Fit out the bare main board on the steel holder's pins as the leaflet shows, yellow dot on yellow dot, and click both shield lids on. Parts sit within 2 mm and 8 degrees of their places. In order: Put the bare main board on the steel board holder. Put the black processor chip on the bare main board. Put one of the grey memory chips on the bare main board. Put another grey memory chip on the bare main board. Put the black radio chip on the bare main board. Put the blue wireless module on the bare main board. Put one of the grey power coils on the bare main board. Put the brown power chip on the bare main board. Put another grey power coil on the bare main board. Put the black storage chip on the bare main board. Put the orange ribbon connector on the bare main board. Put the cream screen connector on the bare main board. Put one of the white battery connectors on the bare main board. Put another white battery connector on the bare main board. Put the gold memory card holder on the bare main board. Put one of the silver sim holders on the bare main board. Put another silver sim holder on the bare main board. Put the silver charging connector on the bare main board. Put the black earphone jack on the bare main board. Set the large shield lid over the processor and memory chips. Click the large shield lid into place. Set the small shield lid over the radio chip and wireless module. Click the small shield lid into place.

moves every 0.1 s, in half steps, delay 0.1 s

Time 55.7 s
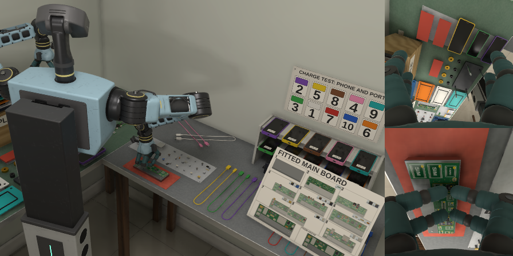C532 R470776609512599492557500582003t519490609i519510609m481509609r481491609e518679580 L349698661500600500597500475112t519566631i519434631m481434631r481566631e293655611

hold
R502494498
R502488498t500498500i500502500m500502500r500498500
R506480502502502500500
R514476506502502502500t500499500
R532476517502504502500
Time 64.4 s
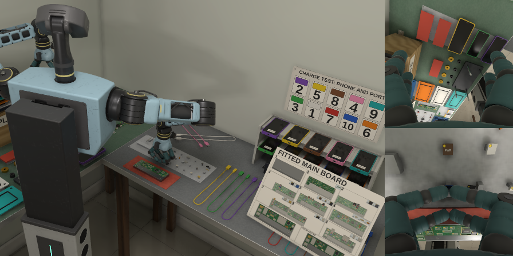C532 R483778620495600492582500442001t519492609i519508609m481508609r481493609e523682571 L349698661500600500597500475112t519566631i519434631m481434631r481566631e293655611

hold
R500494498
R498488498
R494480494e504486500
R484474488i500499500
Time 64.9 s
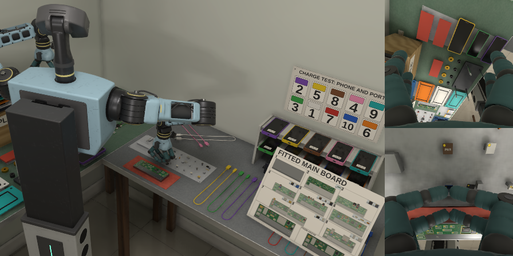C532 R482777619495600492582500442000t519492609i519508609m481508609r481493609e523682571 L349698661500600500597500475112t519566631i519434631m481434631r481566631e293655611

R465470473
R445468460
R425474448
R418480442500500500500
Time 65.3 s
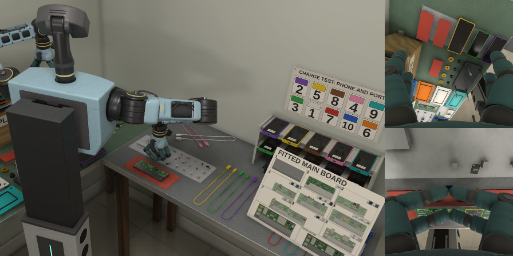C532 R475772614495600493582500442000t519492609i519509610m481508609r481493609e524680570 L349698661500600500597500475112t519566631i519434631m481434631r481566631e293655611

R423492444i500498499
R437498454
R457502467
R471504477
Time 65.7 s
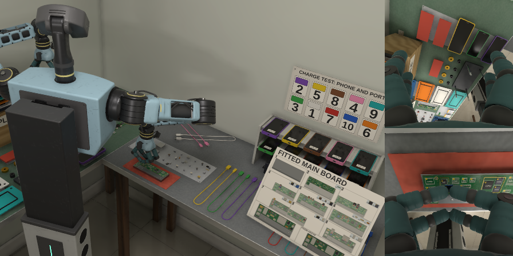C532 R463771606495600493582500442000t519492609i519508610m481508609r481493609e522682572 L349698661500600500597500475112t519566631i519434631m481434631r481566631e293655611

Rt500501500
hold
hold
hold
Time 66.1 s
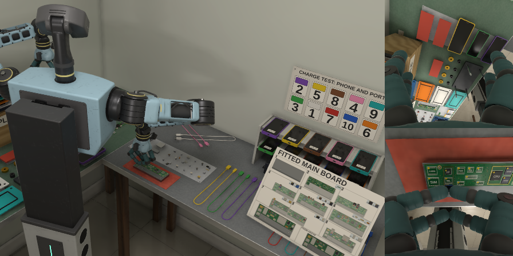C532 R461772605495600493582500442000t519492609i519508610m481508609r481493609e522683572 L349698661500600500597500475112t519566631i519434631m481434631r481566631e293655611

R500510498
R500518498
R500524498
R500522498
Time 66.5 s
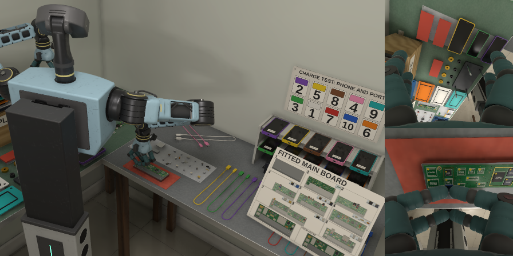C532 R461774605495600492582500442000t519492609i519508610m481508609r481493609e521684573 L349698661500600500597500475112t519566631i519434631m481434631r481566631e293655611

R500518498
R500512498i500499499
Rt500501500
Rt500499500i500501500m500501500r500499500
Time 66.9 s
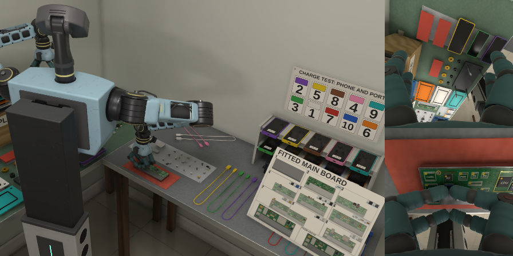C532 R461776605495600492582500442000t519492610i519509610m481508609r481493609e521685573 L349698661500600500597500475112t519566631i519434631m481434631r481566631e293655611

Rt500498500i500502500m500502500r500498500
hold
Rr500498500
Rt500499500
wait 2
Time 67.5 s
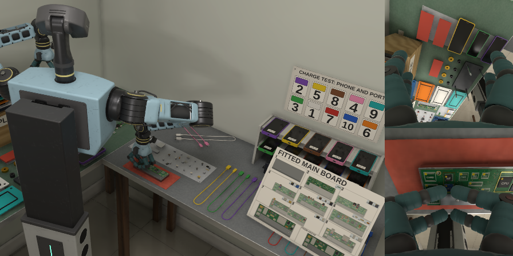C532 R461776605495600493582500442004t519490609i519510609m481510609r481490609e521685573 L349698661500600500597500475112t519566631i519434631m481434631r481566631e293655611

R500494498
R502488498
R512482498
R526480499
R552480497
